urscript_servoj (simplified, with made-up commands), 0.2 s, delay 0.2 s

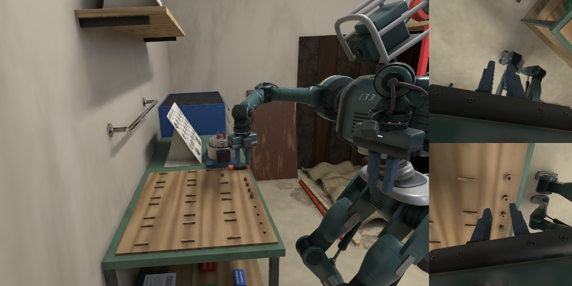R joints 92 47 -98 106 -89 84 -45, 445 -198 109, -1 0 -100, -97 -23 1, 32. L joints 96 86 -67 126 108 -113 61, 298 361 266, -1 0 -100, 30 -95 -1, 21. Torso joints 327. Base. Camera 703 823 536, -13 -94 -30, -99 16 -5
right: servoj([1.6139, 0.8250, -1.7048, 1.8493, -1.5584, 1.4664, -0.7796])
right: rq_move(181)
left: servoj([1.6712, 1.5053, -1.1703, 2.2044, 1.8924, -1.9720, 1.0714])
left: rq_move(206)
set_torso([0.327])
set_base([0.000, 0.000, 0.0000])

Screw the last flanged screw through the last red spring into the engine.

right: servoj([1.5823, 0.6465, -1.7174, 1.8074, -1.5845, 1.4330, -1.5062])
left: servoj([1.6709, 1.5056, -1.1709, 2.2034, 1.8920, -1.9712, 1.0700])
set_base([0.000, 0.000, -0.0002])
